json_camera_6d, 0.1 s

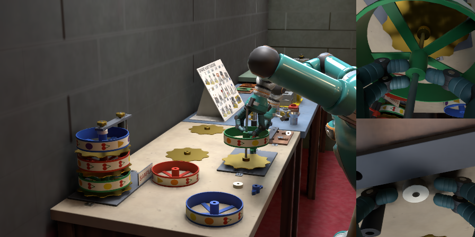R 369 78 2120, -27 92 29, -47 14 -87, 42, tips 0 -30 128, 12 29 130, -12 29 130. L 244 57 1711, -34 93 10, 62 31 -72, 17, tips 0 19 130, 12 -15 131, -12 -14 131. Base. Camera 597, -1 -97 -24
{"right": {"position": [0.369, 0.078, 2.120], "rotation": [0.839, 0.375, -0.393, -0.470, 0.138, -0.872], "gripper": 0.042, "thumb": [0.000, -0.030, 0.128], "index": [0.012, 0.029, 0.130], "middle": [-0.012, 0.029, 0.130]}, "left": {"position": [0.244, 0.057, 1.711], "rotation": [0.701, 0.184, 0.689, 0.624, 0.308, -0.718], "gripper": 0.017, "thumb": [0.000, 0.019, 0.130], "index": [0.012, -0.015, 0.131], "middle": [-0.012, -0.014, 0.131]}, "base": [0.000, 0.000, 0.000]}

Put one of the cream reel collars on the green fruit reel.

{"right": {"position": [0.368, 0.080, 2.122], "rotation": [0.839, 0.375, -0.394, -0.470, 0.136, -0.872], "gripper": 0.043, "thumb": [0.000, -0.030, 0.129], "index": [0.012, 0.028, 0.131], "middle": [-0.012, 0.029, 0.131]}, "left": {"position": [0.245, 0.094, 1.720], "rotation": [0.702, 0.182, 0.688, 0.624, 0.309, -0.718], "gripper": 0.002, "thumb": [0.000, 0.001, 0.118], "index": [0.012, 0.002, 0.119], "middle": [-0.012, -0.002, 0.125]}, "base": [0.000, 0.000, 0.000]}
